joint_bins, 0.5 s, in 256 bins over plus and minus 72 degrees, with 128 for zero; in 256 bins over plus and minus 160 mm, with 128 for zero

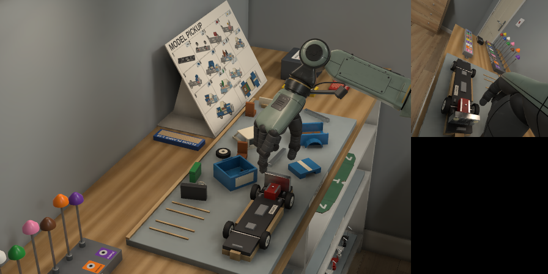R joints -11 -1 107 35 -88 -60, 456 199 111, 0 3 -100, 26 97 3, 49, tips 20 11 148, 20 104 150, 8 53 90, -13 48 80. Torso joints 792. Camera -189 1366 937, 51 -70 -50, -81 -59 -2

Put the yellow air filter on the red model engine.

126 121 135 114 145 158 52 129 139 116 130 115 114 128 128 128 128 128 128 128
